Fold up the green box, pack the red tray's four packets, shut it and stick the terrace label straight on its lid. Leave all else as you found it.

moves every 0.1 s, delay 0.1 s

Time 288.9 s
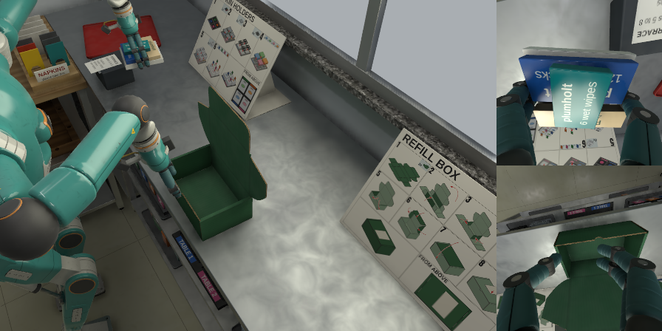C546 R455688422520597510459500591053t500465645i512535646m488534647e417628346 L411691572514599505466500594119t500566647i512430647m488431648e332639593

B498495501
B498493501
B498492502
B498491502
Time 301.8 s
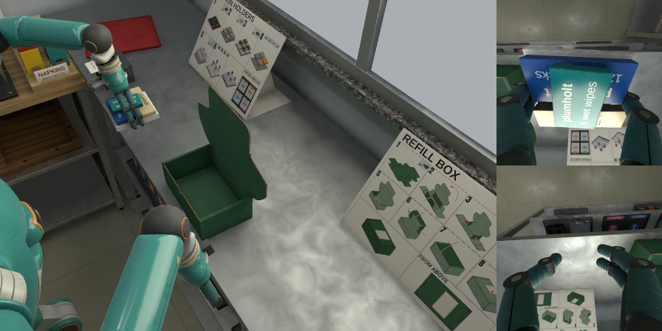C546 R480688354519597512447500585053t500465645i512535646m488534647e453628274 L417691496513599507454500589119t500566647i512430647m488431648e336639508

L530506466
L534507460500498500500
L535507459e549505491
L535508458e548505488
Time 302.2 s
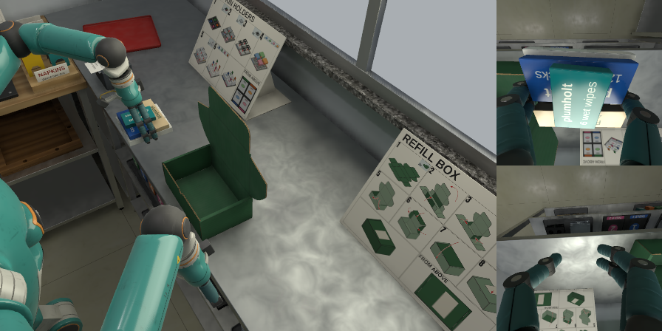C546 R480688354519597512447500585053t500465645i512535646m488534647e453628274 L429694482513599507452500588119t500566647i512430647m488431648e352642507

L536507459499499499500e549507484
L537507460e547505481
L539506462500499500500
L541504463
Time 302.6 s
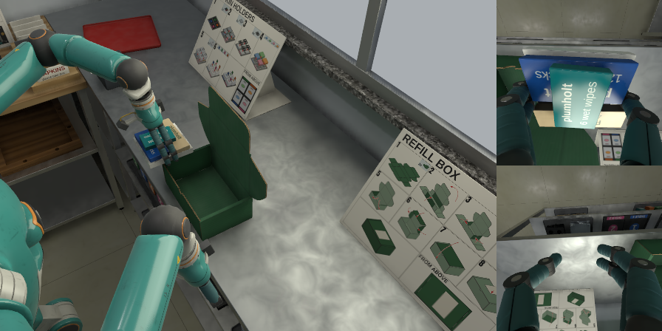C546 R480688354519597512447500585053t500465645i512535646m488534647e453628274 L444697465513599507451501587119t500566647i512430647m488431648e373645500

L542505465
L541505468
L538506473
L530506484
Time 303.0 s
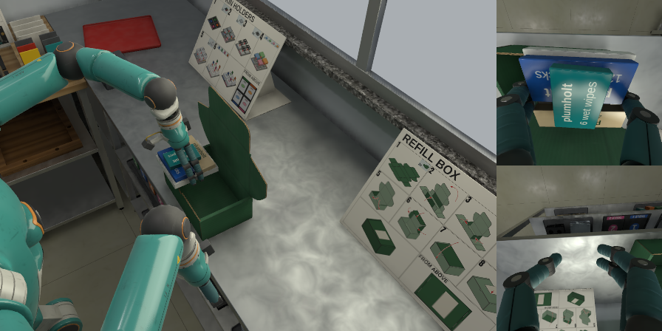C546 R480688354519597512447500585053t500465645i512535646m488534647e453628274 L462699449512599507450500587119t500566647i512430647m488431648e392647487

L520506493
L509503498
L503501500
L500499501500500499500
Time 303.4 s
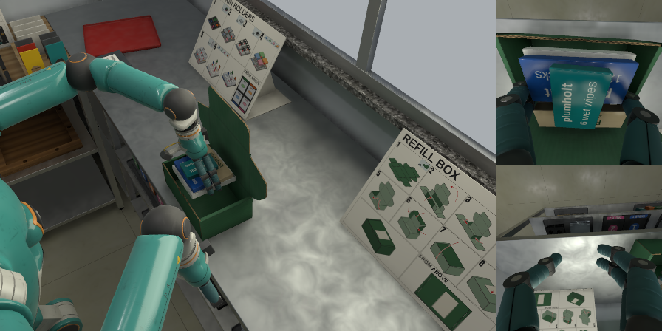C546 R480688354519597512447500585053t500465645i512535646m488534647e453628274 L471702445512599507450500587119t500566647i512430647m488431648e399649480

hold
L500499500
hold
L500500500
L501505500
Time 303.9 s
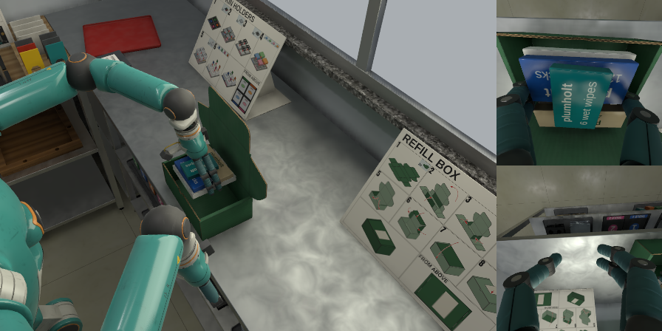C546 R480688354519597512447500585053t500465645i512535646m488534647e453628274 L471702445513599507450501587119t500566647i512430647m488431648e399649480

L502511501
L502520501e500507500
L502526501
L501530500
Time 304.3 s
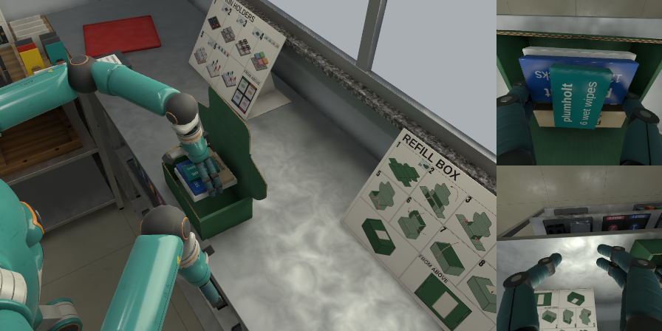C546 R480688354519597512447500585053t500465645i512535646m488534647e453628274 L472706445513599507450501587119t500566647i512430647m488431648e400651480

L501531500
L501528500
L501524500
L500518500
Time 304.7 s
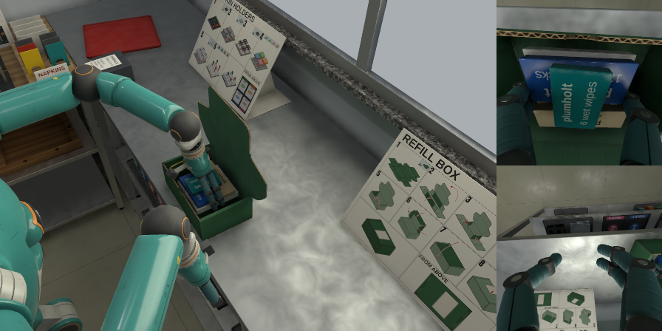C546 R480688354519597512447500585053t500465645i512535646m488534647e453628274 L472719445513599507450501587119t500566647i512430647m488431648e400657479

L500514501
L500509500
L500506500t500487503i500505502m500513504
Lt500496501i500502500m500504501
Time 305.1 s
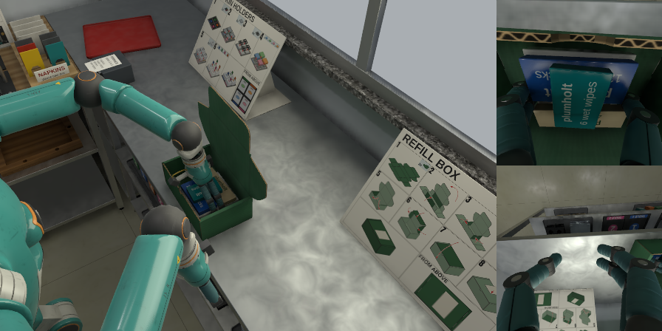C546 R480688354519597512447500585053t500465645i512535646m488534647e453628274 L472726445513599507450501587119t500566647i512430647m488431648e400661479

Lt500501500i500499500m500499500
Lt500502500i500498500m500498500
Lt500503500i500497500m500497499
Lt500503500i500496499m500497499
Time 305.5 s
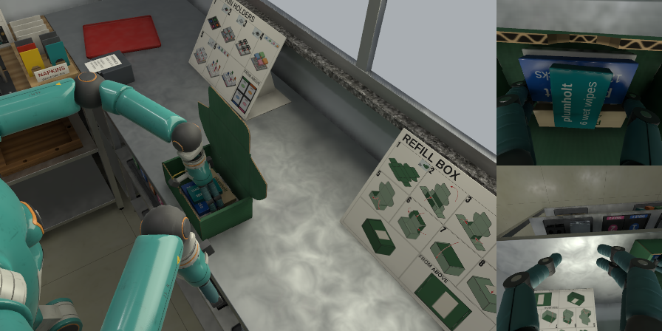C546 R480688354519597512447500585053t500465645i512535646m488534647e453628274 L473727445513599507450501587124t500569647i512428646m488428647e400662479

Lt500510496i500493497m500492496
Li500495497m500493497
Lt500508496m500496498
hold
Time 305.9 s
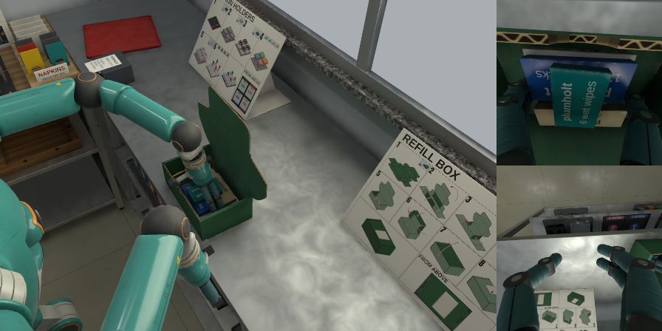C546 R480688354519597512447500585053t500465645i512535646m488534647e453628274 L472726445513599507450501587126t500577644i512422644m488422644e400662479

hold
Li500499500m500499500
hold
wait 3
L500493500m500500499
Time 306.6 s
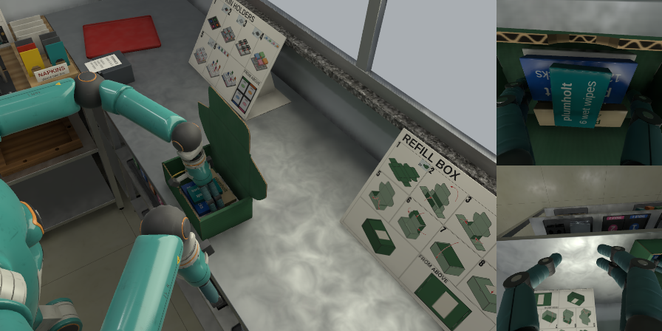C546 R480688354519597512447500585053t500465645i512535646m488534647e453628274 L472726445513599507450501587126t500581642i512420643m488420644e400662479

L500485500t500502499i500499499m500499499
L500473500e500483502
L500464500e499478502
L500458500e499477501
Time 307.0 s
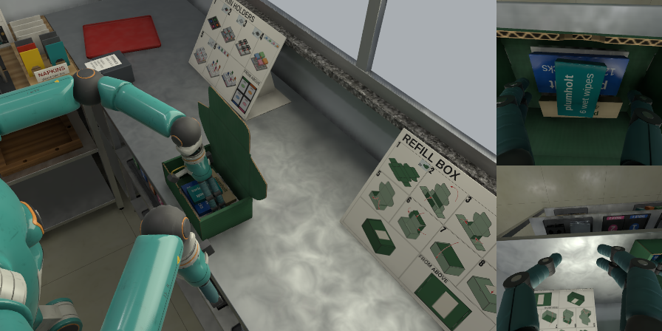C546 R480688354519597512447500585053t500465645i512535646m488534647e453628274 L472720445513599507450501587126t500582642i512420643m488420643e400658479

L498458499500502500500t500494503i500503502m500505502e499478501
L492461500502507499500t500493504i500504503m500506503e494478506
L486463502505513497500t500490504i500508504m500510503
L479467502509520495500t500490502i500512503m500511502
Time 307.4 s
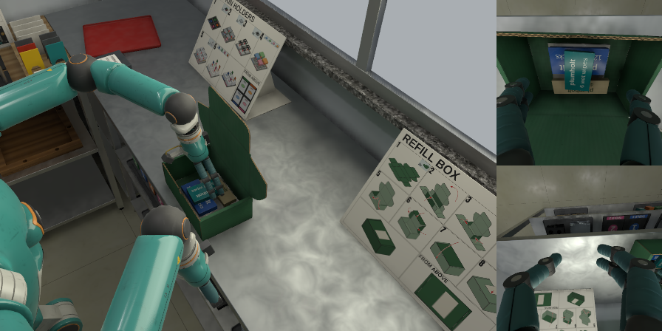C546 R480688354519597512447499585053t500465645i512535646m488534647e453628274 L471703445515599507454500589126t500578643i512421644m488423644e399648481

L474473502510525494500t500492501i500513502m500511501
L477480502509522496500i500512500m500513500
L484487502507515497500t500496500i500511500m500512500
L493494500504507499500t500491500i500510500m500505500
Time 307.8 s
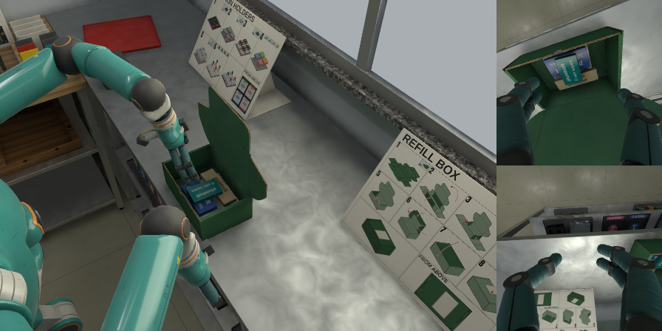C546 R480688354519597512447499585053t500465645i512535646m488534647e453628274 L462691447526596514483490598115t500568646i512436647m488436647e390641488

L498498500i500504500m500505500
Lt500491500i500504500
Lt500501500i500501500
Lt500497501i500507500m500508501
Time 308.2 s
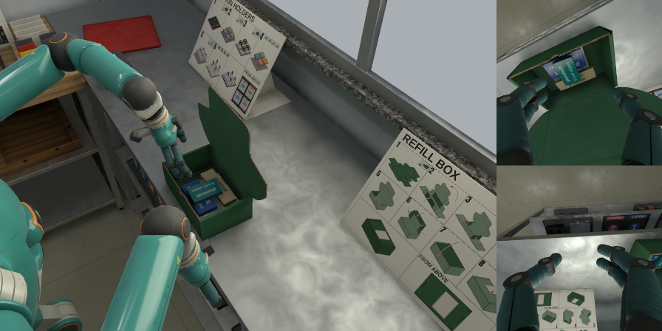C546 R480688354519597512447499585053t500465645i512535646m488534647e453628274 L460689447528595516489487599098t500559646i512444647m488444646e389640489

Lt500498499i500501500m500501500
Lt500498499
R499501506501500500500t500501500i500499500 L502495500501503499500t500493500i500504500m500505500
R498502516503500500500 L504487500503509498500t500497500i500499500m500501500
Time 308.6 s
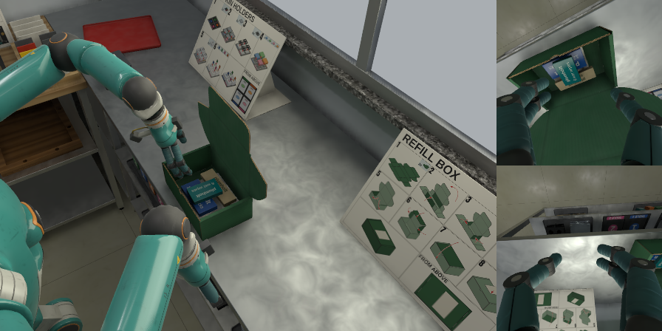C546 R480688354519597512447500585053t500465645i512535646m488534647e453628274 L460689447528595516489487599092t500557646i512447647m488448647e389640489

R496503531505500499500t500502500m500498499 L508475501506518496500t500493500i500505500m500505500
R494505546508500499500t500507499i500495499m500493499 L511464502510526494500t500499500i500502500
R492507557510500499500t500501500i500499500m500499500 L514456503514530493500t500491500i500511500m500510500e493477499
R492507561511500499500t500507499i500494499m500494499 L515453503517532492500t500491500i500510500m500505500
